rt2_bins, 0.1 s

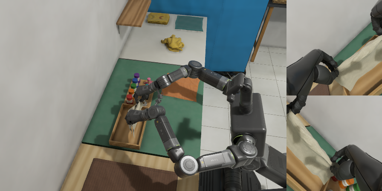R 697 -75 143, 26 0 -97, 94 21 25, 0, tips 15 44 122, 25 53 124, 1 53 125, -11 43 56, -22 41 51. L 695 126 176, 26 0 -97, -95 18 -26, 0, tips 17 -43 122, 23 -56 125, 6 -53 124, -10 -43 56, -22 -42 51. Base. Camera 431 1017 1327, 15 -69 -71, -98 -20 -1

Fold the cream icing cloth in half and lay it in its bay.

0 138 128 127 128 125 128 255 128 128 128 128 128 128 128 128 128 128 128 128 128 128 128 138 128 128 128 125 128 255 128 128 128 128 128 128 128 128 128 128 128 128 128 128 128 128 128 128
